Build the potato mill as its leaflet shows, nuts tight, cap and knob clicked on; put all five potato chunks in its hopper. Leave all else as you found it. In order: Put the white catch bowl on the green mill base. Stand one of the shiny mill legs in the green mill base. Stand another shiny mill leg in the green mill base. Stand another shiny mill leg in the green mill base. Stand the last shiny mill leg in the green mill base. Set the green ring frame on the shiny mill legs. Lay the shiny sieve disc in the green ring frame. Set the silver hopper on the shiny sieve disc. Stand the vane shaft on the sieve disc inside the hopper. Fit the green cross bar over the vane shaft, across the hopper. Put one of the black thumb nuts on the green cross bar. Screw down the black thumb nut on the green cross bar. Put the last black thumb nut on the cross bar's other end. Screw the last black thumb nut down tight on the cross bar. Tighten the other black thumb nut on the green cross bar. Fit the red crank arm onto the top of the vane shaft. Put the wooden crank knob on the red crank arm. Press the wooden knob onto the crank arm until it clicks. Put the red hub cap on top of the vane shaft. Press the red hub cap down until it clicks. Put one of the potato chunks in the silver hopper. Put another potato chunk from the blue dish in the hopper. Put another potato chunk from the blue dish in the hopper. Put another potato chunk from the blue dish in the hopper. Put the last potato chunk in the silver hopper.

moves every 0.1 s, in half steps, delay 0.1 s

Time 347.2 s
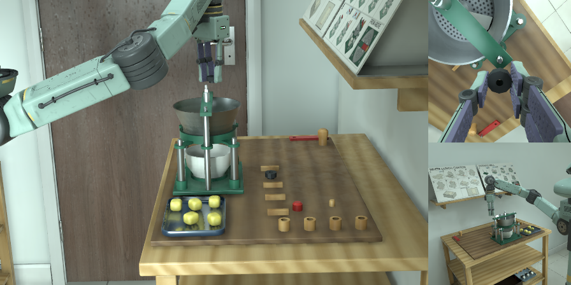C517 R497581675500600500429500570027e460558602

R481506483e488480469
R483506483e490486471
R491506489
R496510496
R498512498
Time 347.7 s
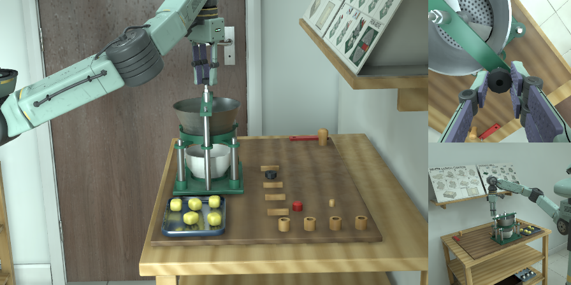C517 R493582672500600500429500571027e458556596

R500516500
R500516500
R500512500
R500506500
hold
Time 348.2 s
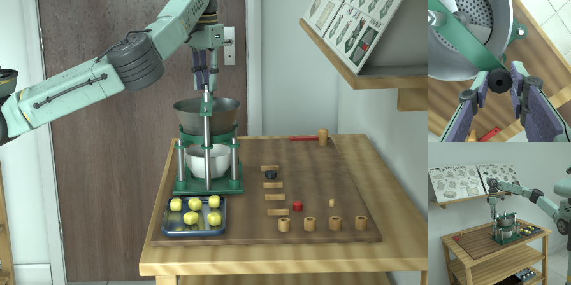C517 R493585672500600500429500571027e459557595

hold
R498502500500544502500
R498502500500588502500
R498502500500608502500
R500502502500610502500
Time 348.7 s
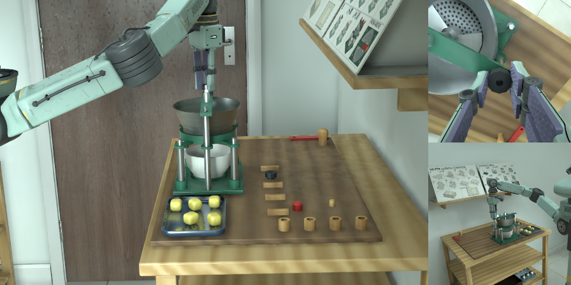C517 R493585672500600500462500593027e458556595

R500502502500612502500
R500502502500608500500
R500502500500610500500
R500502500500608500500
R500502500500608500500e494488500
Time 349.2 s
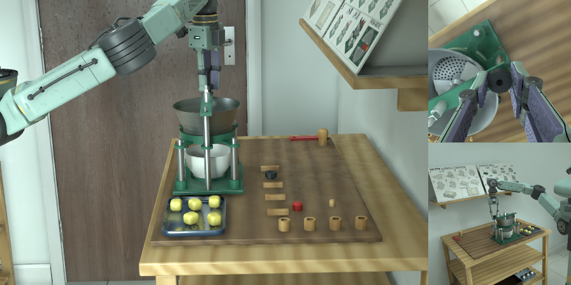C517 R493586672500600500558500581027e455550594

R500502500500610502500
R500502500500610502500e504506500
R500502500500608500500
R500502500500610500500e504506500
R500502500500610500500e504506500
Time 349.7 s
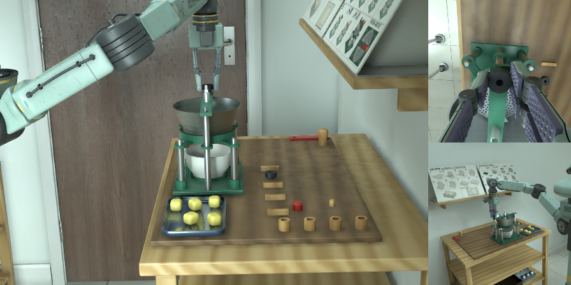C517 R493586672500600500600500494027e454548594

R500502500500608500500e500500500
R500502500500610500500e502502500
R500502500500608500500
R500502498500608500500e502504498
R500502498500612500500
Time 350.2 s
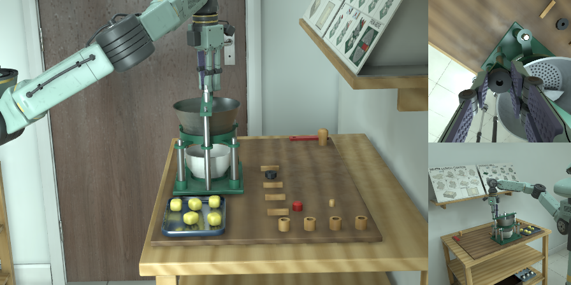C517 R494586672500600500549500413027e454548594

R500502498500608502500e502504500
R500502500500610500500e502504500
R500502500500610500500e500500498
R500502498500606500500e502504498
R498502498500610500500
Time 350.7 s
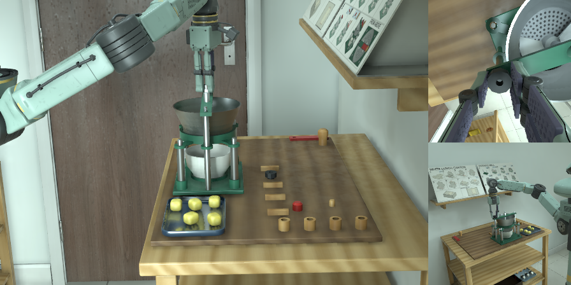C517 R494586672500600500453500411027e454548594

R498502500500608500500e502504500
R498502500500610500500
R498502500500608502500e492488499
R498502500500600502500
R498502500500566500500
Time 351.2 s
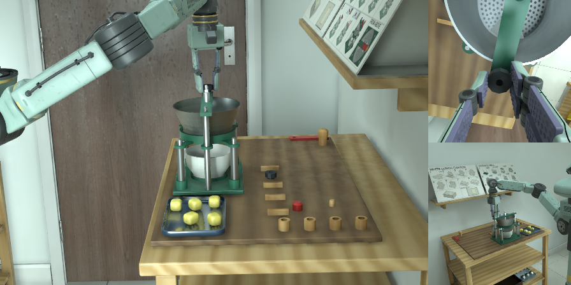C517 R493586672500600500401500490027e453547594

R498502500500526500500
hold
hold
R498502500500500502510
hold
R500502500500498500500
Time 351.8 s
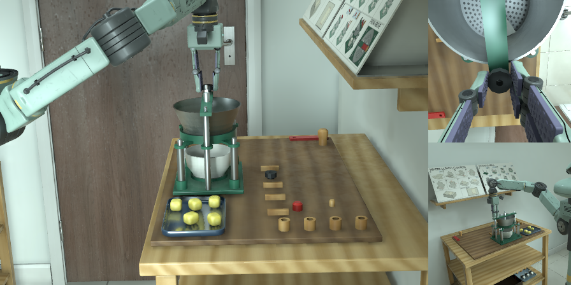C517 R493586672500600500401500511028e452544594

hold
R500500500500492500500
R500498500500456500500
R500498500500414500500
R500500500500394500500
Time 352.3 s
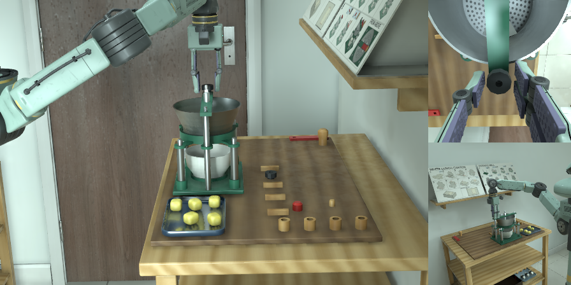C517 R493586672500600500400500497037e452545594

R500500502500392500500e518532501
R500498502500390500500
R502500500500390500500
R500500500500390500500
R500500500500388500500
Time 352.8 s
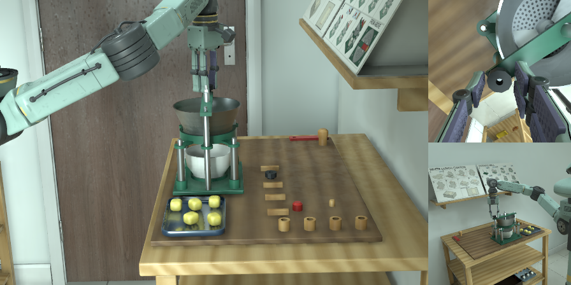C517 R493586672500600500447500415037e457553594

R500500500500390500500
R500502500500392500500
R500500500500390498500e500502500
R500500500500390498500
R500500500500392500500e502504500
